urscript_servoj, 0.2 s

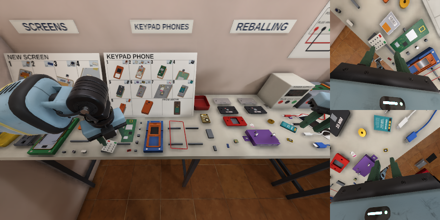R joints 137 81 -99 95 -87 97 -136, 455 -530 953, 1 0 -100, -49 -87 0, 28. L joints 115 45 -81 125 -96 102 -66, 432 191 915, 10 10 -99, 58 -82 -3, 54. Torso joints 367. Base. Head 0 44. Camera 210 0 1273, 72 0 -69, 0 -100 0
servoj([2.3927, 1.4093, -1.7284, 1.6575, -1.5121, 1.6975, -2.3821]) # right
rq_move(190) # right
servoj([2.0143, 0.7792, -1.4061, 2.1767, -1.6726, 1.7747, -1.1546]) # left
rq_move(129) # left
set_torso([0.367])
set_base([0.000, 0.000, 0.0000])
set_head([-0.0017, 0.7684])

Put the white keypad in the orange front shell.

servoj([2.1100, 0.7608, -1.5242, 2.1717, -1.6556, 1.7800, -0.8188]) # left
set_head([-0.0031, 0.7682])
